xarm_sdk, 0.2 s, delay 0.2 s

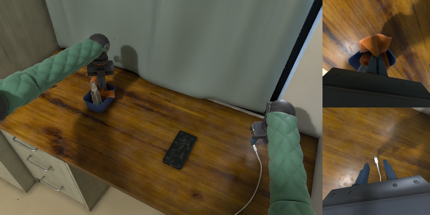R 1021 -268 793, 15 9 -98, 53 -85 0, 40. L 979 440 813, -13 2 -99, 65 -76 -10, 4. Camera 311 -197 1638, 60 30 -74, 46 -89 1
right.set_servo_cartesian([1021.1, -268.1, 792.6, 179.9, -10.0, 31.9])
right.set_gripper_position(310)
left.set_servo_cartesian([978.6, 439.7, 812.7, -174.0, 4.9, 41.0])
left.set_gripper_position(29)

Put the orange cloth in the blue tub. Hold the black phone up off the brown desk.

right.set_servo_cartesian([1021.2, -268.2, 792.9, 180.0, -10.0, 31.9])
left.set_servo_cartesian([973.5, 441.5, 773.8, -174.1, 4.7, 41.3])
left.set_gripper_position(0)
